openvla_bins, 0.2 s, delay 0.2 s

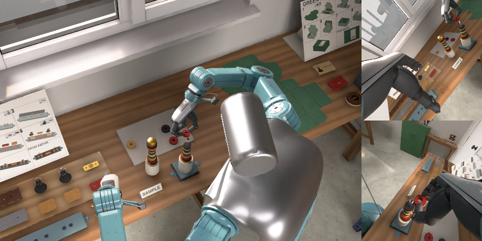R 19 51 1603, 16 80 58, -90 36 -25, 13, tips 17 27 107, 17 65 108, 6 44 66. L -201 236 1306, -5 59 81, 22 79 -57, 96, tips 15 12 123, 21 -106 124, 4 -106 125. Base. Camera 1558, 4 -59 -81

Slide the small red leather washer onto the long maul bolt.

129 133 133 130 130 127 28 128 128 128 128 128 128 128 128 128 128 128 128 128 128 128 255 128 128 128 128 128 128 128 128 128 128 128 128
